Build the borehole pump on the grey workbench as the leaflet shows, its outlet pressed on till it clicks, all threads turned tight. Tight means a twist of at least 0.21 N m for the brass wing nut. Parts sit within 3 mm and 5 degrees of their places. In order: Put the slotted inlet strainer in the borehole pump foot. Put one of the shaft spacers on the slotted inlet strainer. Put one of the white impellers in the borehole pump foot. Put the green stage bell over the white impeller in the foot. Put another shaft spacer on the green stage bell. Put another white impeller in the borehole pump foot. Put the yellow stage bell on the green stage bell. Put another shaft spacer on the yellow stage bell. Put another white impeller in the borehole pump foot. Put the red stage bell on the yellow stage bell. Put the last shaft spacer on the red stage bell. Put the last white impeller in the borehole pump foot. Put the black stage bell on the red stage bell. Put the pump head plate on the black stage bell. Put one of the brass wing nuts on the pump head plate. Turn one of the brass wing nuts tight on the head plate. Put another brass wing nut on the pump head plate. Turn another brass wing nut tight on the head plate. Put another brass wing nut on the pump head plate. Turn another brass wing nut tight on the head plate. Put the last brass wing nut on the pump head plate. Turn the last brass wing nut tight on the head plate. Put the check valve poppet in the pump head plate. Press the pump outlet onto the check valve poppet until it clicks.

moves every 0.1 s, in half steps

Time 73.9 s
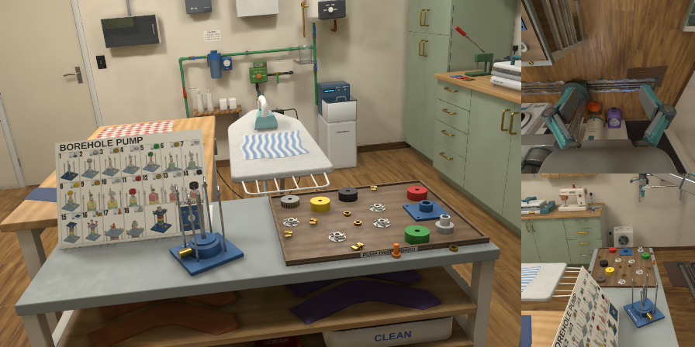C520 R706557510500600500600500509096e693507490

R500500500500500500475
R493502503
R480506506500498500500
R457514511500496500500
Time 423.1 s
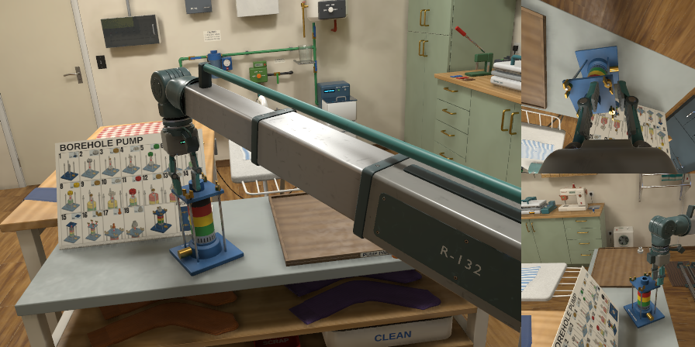C520 R452589489500600500412500453031e467537470

hold
hold
R500500500500524500478
R500500500500550500500
R500500500500588500500
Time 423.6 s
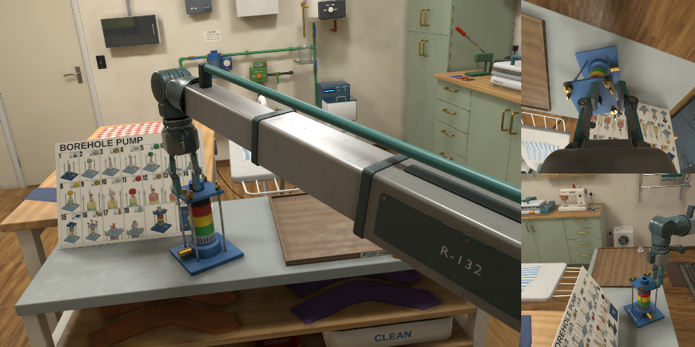C520 R452589489500600500407500463031e467537470

R500500500500620500500
R500500500500640500500
R500500498500650500500
R500500500500652500497
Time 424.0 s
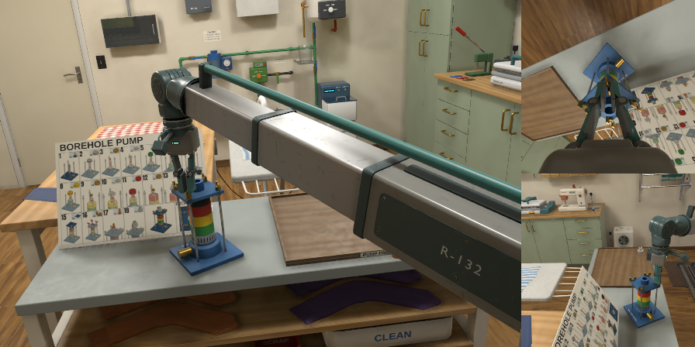C520 R452590489500600500406500534008e467537470

R500500500500654500500
R500498500500654500500
R500498500500654500500
R500498502500652500500
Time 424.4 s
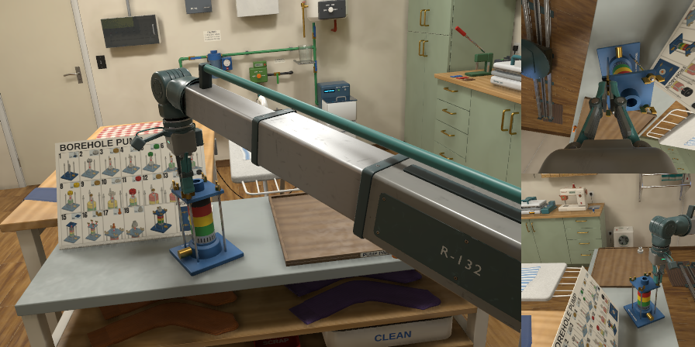C520 R452590489500600500466500594004e467537470

R500498502500652500500
R500498502500652500505
R500498502500654500500
R500498502500654500500
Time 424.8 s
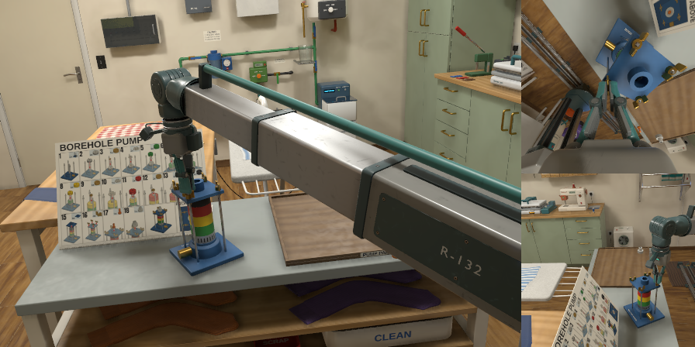C520 R452590489500600500550500587006e467537470

R500498502500654500503
R500500500500654500500
R500500502500654500500
R500500500500654500500
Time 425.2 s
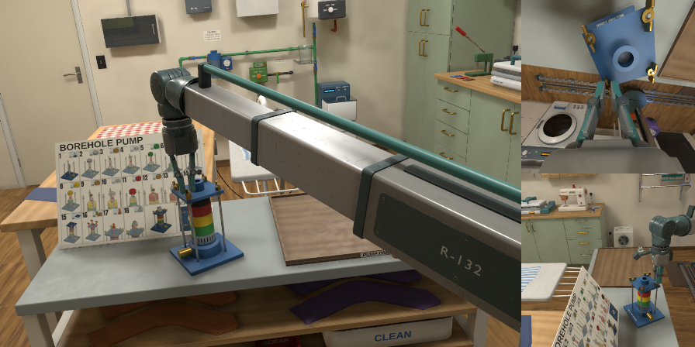C520 R452589489500600500599500517007e467537470

R500500500500652500500
R500500500500652500500
R500500500500652500500
R500500500500654500500
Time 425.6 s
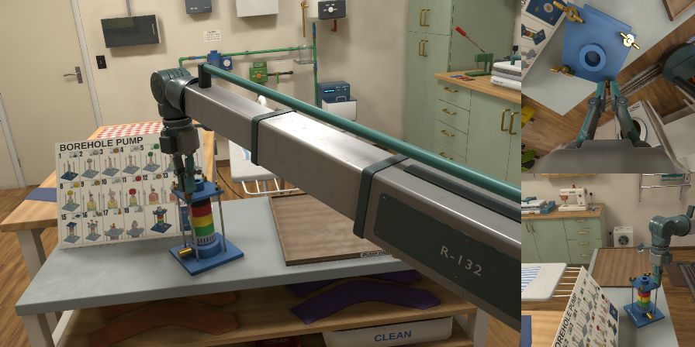C520 R452589489500600500576500435007e467537470

R500500500500654500500
R500500500500654500500
R500500500500654500500
R498500500500654500500
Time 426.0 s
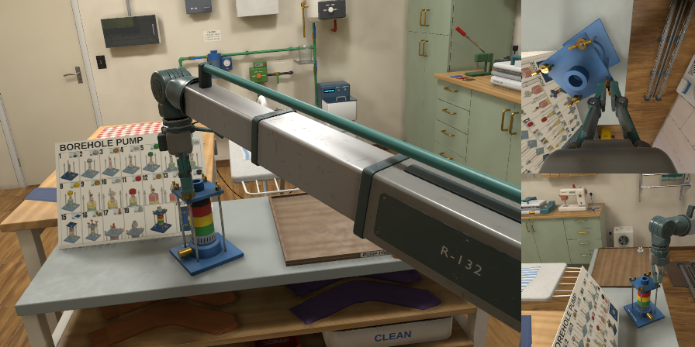C520 R452589489500600499499499400007e467537470

R498500502500644500500
R498500502500604500500
R500500502502558500500
hold
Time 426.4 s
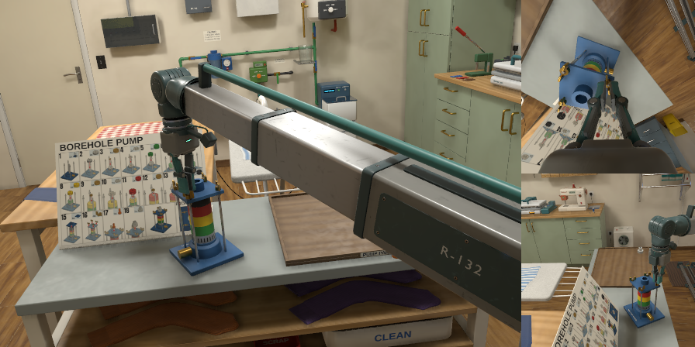C520 R451589489500600499438499421007e467537470

hold
R500500500500500500500
hold
R500498500500500500524
R502492500
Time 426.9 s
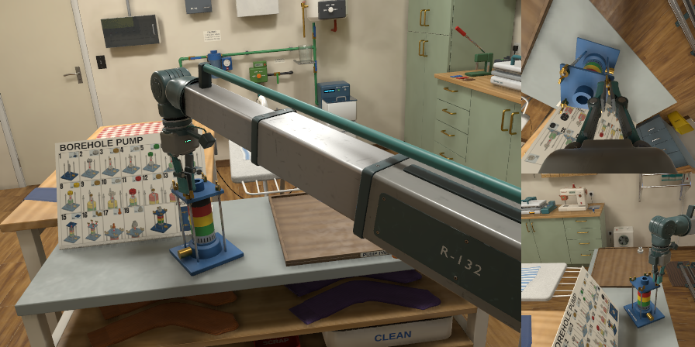C520 R451589489500600500436500423007e467537470

R502488500500488500500
R500486500500466500500
R500490500500434500500
R500494500500398500500
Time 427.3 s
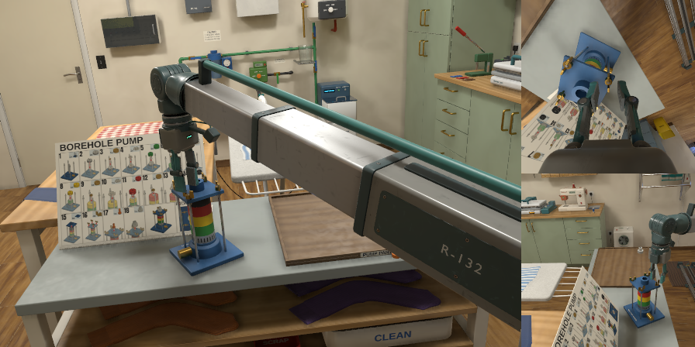C520 R452587489500600500455500411031e467535470

R500498500500372500500
R500500500500358500500
R500500500500354500500
R500500500500354500500
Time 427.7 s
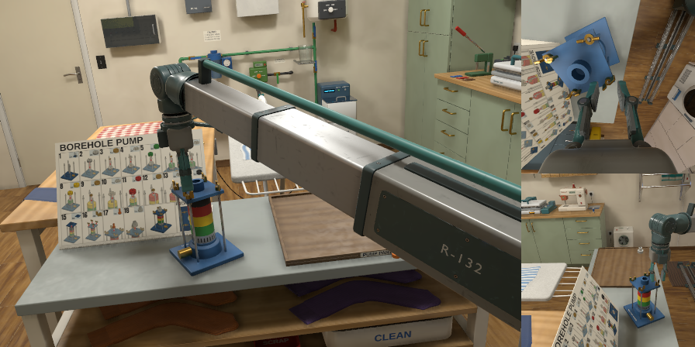C520 R452587489500600500532500405031e467535470

R500500500500354500500
R500500500500352500500
R500500500500352500500
R500500500500352500500
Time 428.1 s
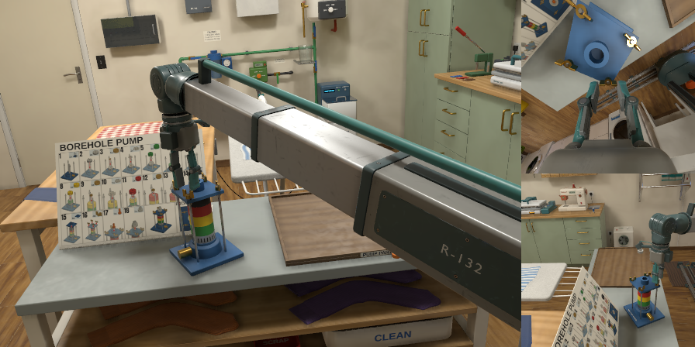C520 R452587489500600500592500461031e467535470

R500500500500352500500
R500500500500352500500
R500500500500352500500
R500500500500352500500
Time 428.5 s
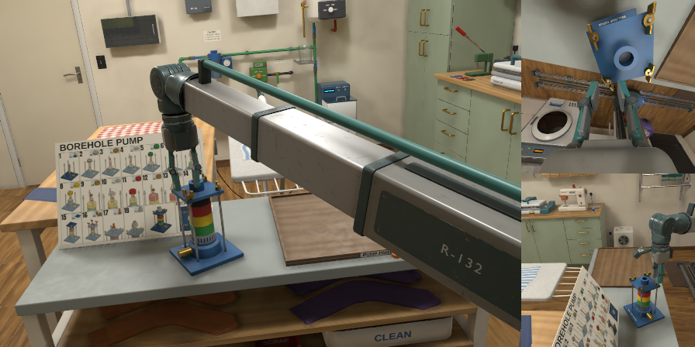C520 R452587489500600500590500543031e467535470

R500500500500352500500
R500500500500352500500
R500500500500354500500
R500500500500354500500
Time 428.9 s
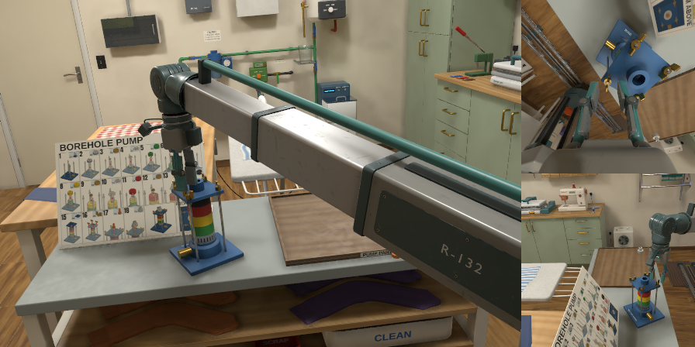C520 R452587489500600500528500596031e467535470

R500500500500352500500
R500500500500352500500
R500500500500352500500
R500500500500352500500
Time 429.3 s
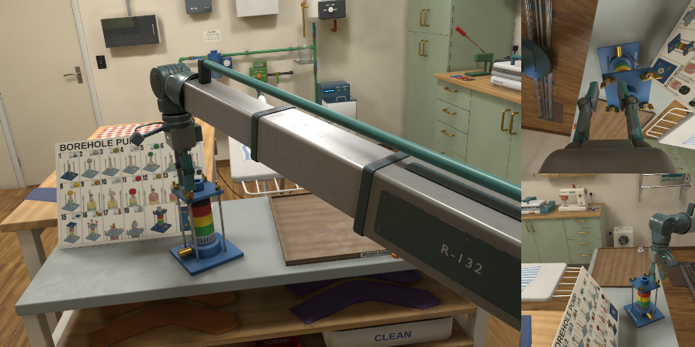C520 R452587489500600500446500584031e467535470

R500500500500352500500
R500500500500352500500
R500500500500352502500
R500500500500352502500
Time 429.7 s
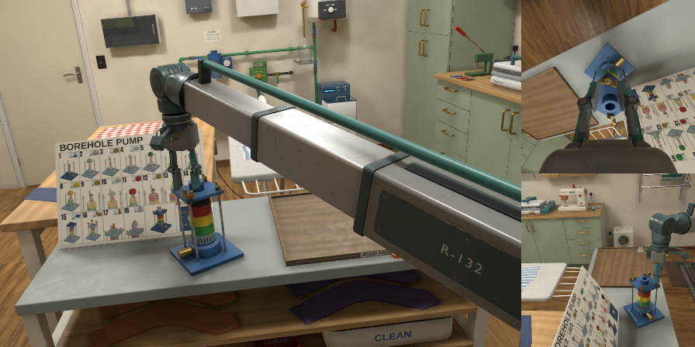C520 R452587489500600500401500516031e467535470

R500502500500366500500
R500504500500390500500
R500508500500424500500
R500514500500458500500
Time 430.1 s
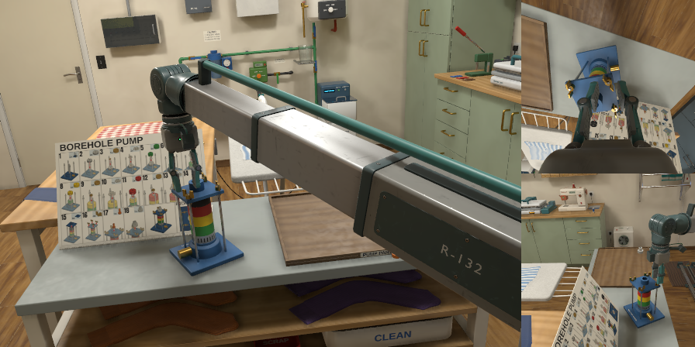C520 R452588489500600500410500457031e467535470

R500516500
hold
hold
hold
hold
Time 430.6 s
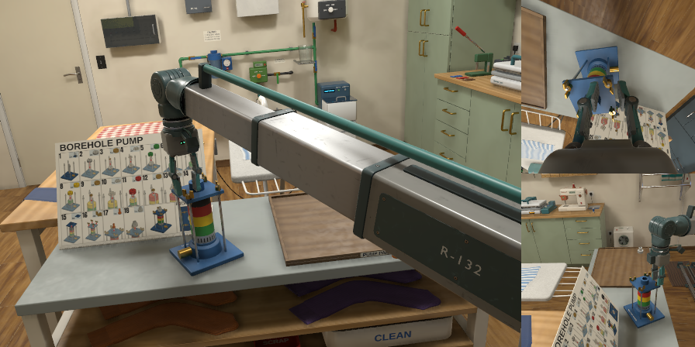C520 R452590489500600500412500453031e467537470

R500500500500522500477
R500500500500548500500
R500500500500588500500
R500500500500620500500
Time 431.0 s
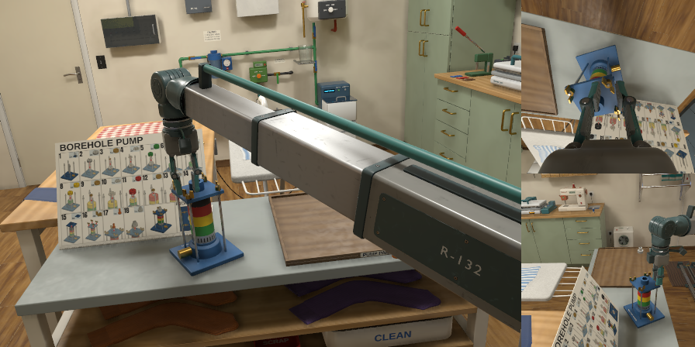C520 R452590489500600500403500474022e467537470

R500500500500642500500
R500500500500650500500
R500500500500652500500
R500500500500652500500
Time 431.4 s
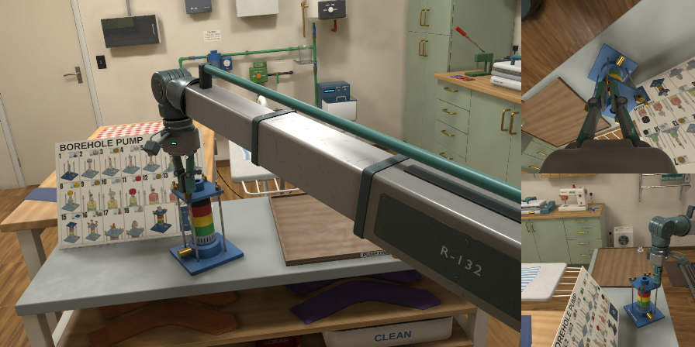C520 R452590489500600500415500553007e467537470

R500500500500654500500
R500500500500654500500
R500500500500654500500
R498498502500654500500
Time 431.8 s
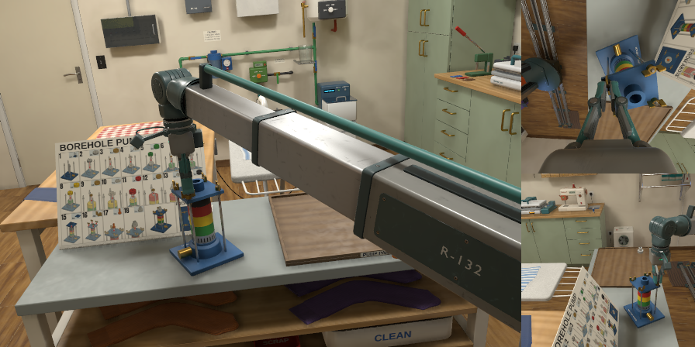C520 R452590489500600500487500599007e467537470

R498498502500654500500
R498498502500654500500
R500500502500652500500
R500500502500652500500
